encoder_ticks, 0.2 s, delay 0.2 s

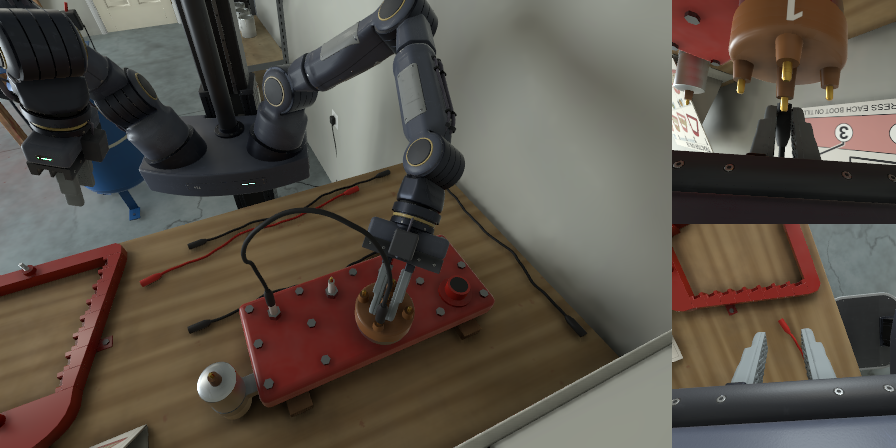R joints -13 30 25 79 -43 100 -48, 458 -130 271, -1 -34 -94, -100 1 0, 34. L joints 44 40 42 76 -4 32 -56, 673 319 187, 69 -41 -60, 51 86 0, 14. Torso joints 502. Base. Camera 884 230 628, -65 7 -76, 11 99 -1
1895,2392,2335,2950,1560,3185,1503,34,2546,2503,2523,2908,2006,2409,1414,14,502,0,0,2048

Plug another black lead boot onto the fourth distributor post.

1895,2394,2335,2947,1560,3186,1502,34,2553,2524,2523,2916,2003,2388,1400,0,502,0,0,2048
